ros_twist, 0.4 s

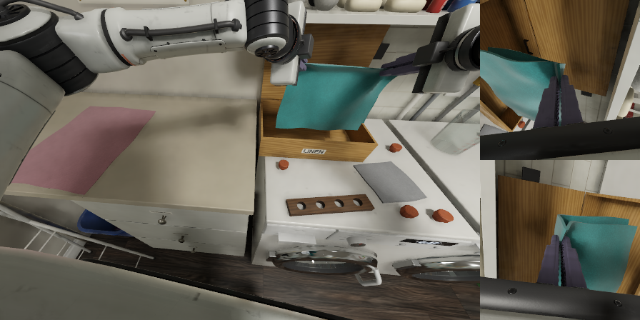R 671 -288 316, 87 9 -49, -49 -6 -87, 5. L 649 -62 320, 82 -37 -44, 50 6 87, 5. Base. Camera 146 14 481, 64 12 -76, 18 -98 0

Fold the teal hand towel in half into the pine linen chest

right_twist: {linear: {x: 0.196, y: 0.015, z: -0.099}, angular: {x: 0.03, y: -0.20, z: -0.01}}
right_gripper: {position: 0.000}
left_twist: {linear: {x: 0.192, y: 0.021, z: -0.098}, angular: {x: 0.03, y: -0.22, z: 0.00}}
left_gripper: {position: 0.000}
cmd_vel: {linear: {x: 0.000, y: 0.000}, angular: {z: 0.000}}
